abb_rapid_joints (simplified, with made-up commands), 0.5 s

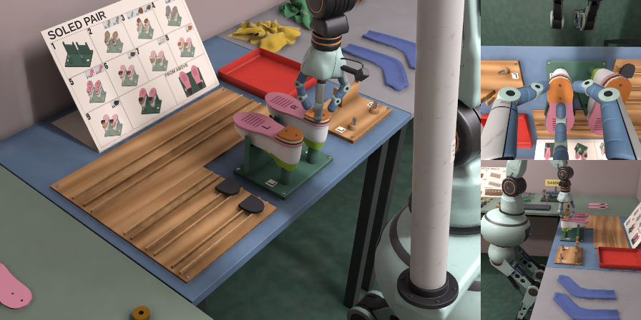R joints 15 1 134 5 36 -80, 293 -80 150, 0 1 -100, 48 87 0, 42, tips 0 -29 147, 25 14 147, -25 14 147. Torso joints 223. Base. Camera -301 861 849, 52 -60 -61, -75 -66 1
MoveAbsJ [15.0,1.2,133.8,4.9,35.7,-79.8], v10, fine, tool0;
g_MoveTo 41.9;
Set_thumb [0.0,-29.3,146.5];
Set_index [24.8,14.4,146.8];
Set_middle [-25.0,14.5,146.9];
Set_torso [223.3];
Set_base [0.0,0.0,0.0];

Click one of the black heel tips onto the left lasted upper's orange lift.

MoveAbsJ [11.8,-1.8,133.2,3.7,39.2,-75.5], v60, fine, tool0;
g_MoveTo 39.9;
Set_thumb [0.0,-28.9,146.5];
Set_index [24.0,14.5,146.8];
Set_middle [-24.1,14.5,146.9];
Set_base [0.1,0.0,0.0];
